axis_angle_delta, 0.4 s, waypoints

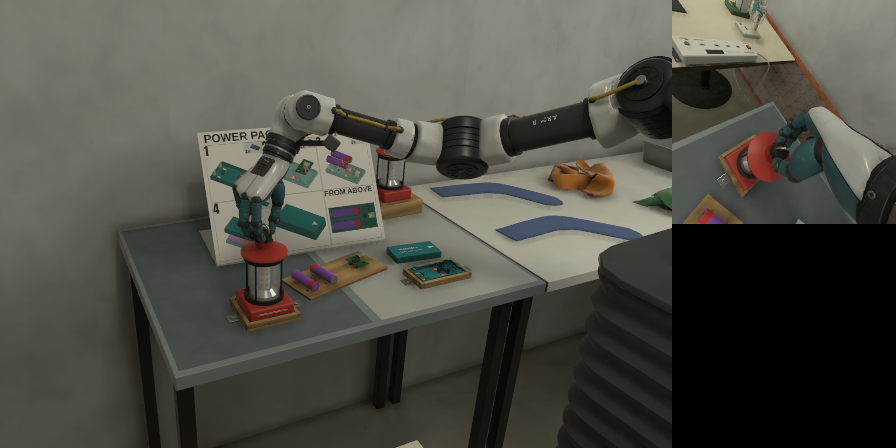R 483 -584 174, 0 0 -100, 92 40 -1, 20, tips 14 26 124, 23 61 126, 6 62 125, -10 40 60, -21 40 54. Base. Camera 896 352 658, -47 -78 -41, -86 50 4

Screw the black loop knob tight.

position: 0.0 0.2 0.0; rotation: 0.01 -0.01 -1.00 39.0; gripper: 0.6; thumb: 0.2 1.0 -0.3; index: -0.1 -0.5 -0.2; middle: 0.0 -0.6 -0.2; ring: 0.0 0.1 -0.3; little: 0.0 0.0 -0.2
base: 0.0 0.0 0.0
